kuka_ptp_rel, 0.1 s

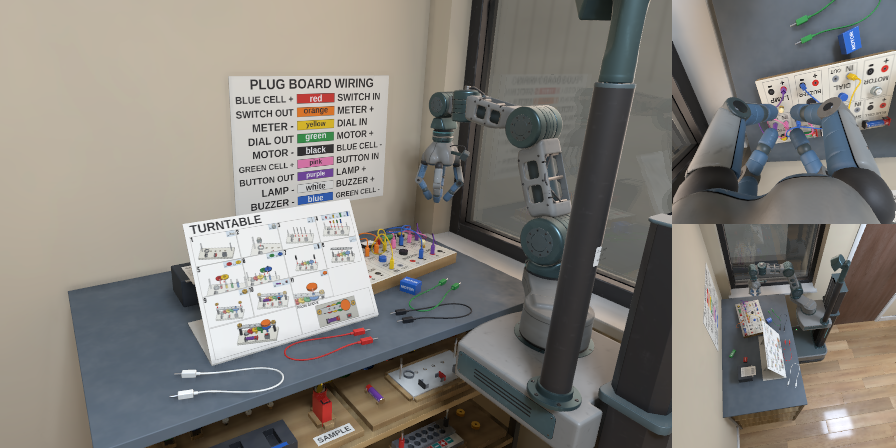R joints 46 -48 14 78 -1 88 -40, 560 -107 226, -1 0 -100, 74 67 0, 31, tips 0 -25 158, 25 0 157, 0 25 157, -25 0 158. Torso joints 555. Base. Camera -468 866 610, 81 -49 -33, -51 -86 2

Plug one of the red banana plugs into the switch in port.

PTP_REL {A1 3.63, A2 -6.13, A3 1.74, A4 -1.70, A5 -3.85, A6 1.75, A7 3.28}
GRIP(31.0)
